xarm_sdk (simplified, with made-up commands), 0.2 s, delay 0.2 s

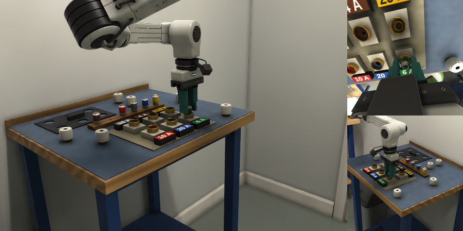R 499 -162 53, 0 0 -100, -53 -85 0, 29. Base. Camera 334 826 373, 20 -93 -32, -98 -20 -3
arm.set_servo_cartesian([498.7, -162.2, 52.9, 179.8, 0.2, -32.1])
arm.set_gripper_position(265)
base.move(0.0, 0.0, 0.0)

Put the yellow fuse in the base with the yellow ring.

arm.set_servo_cartesian([498.7, -163.6, 61.5, 179.8, 0.2, -32.1])
arm.set_gripper_position(262)
base.move(0.1, 0.2, 0.0)
